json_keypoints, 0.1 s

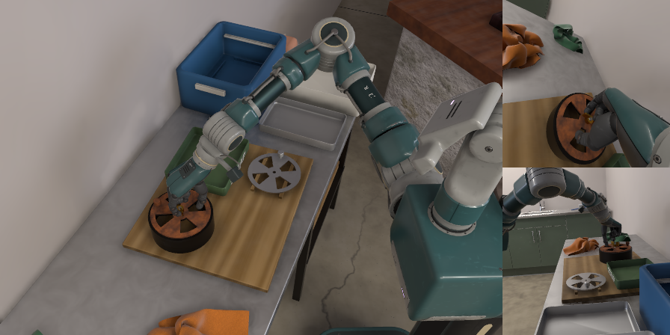R 548 -204 104, 2 1 -100, 91 41 2, 23, tips 15 20 124, 15 73 125, 7 44 74, -10 40 66, -22 39 59. Camera 410 461 976, -1 -67 -74, -100 2 0
{"arm": {"points": [545.6, -205.6, 224.0, 527.9, -213.3, 103.6, 567.1, -195.5, 104.4], "thumb": [14.8, 20.3, 124.2], "index": [15.1, 73.0, 125.4], "middle": [6.5, 43.7, 73.9], "ring": [-10.1, 40.1, 65.9], "little": [-21.6, 38.7, 59.2]}}

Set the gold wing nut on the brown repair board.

{"arm": {"points": [538.5, -208.1, 222.5, 520.6, -215.6, 102.2, 559.6, -198.0, 102.9], "thumb": [15.0, 20.0, 124.2], "index": [14.4, 73.0, 125.8], "middle": [6.5, 43.7, 74.0], "ring": [-10.4, 40.6, 65.6], "little": [-21.4, 38.8, 59.3]}}
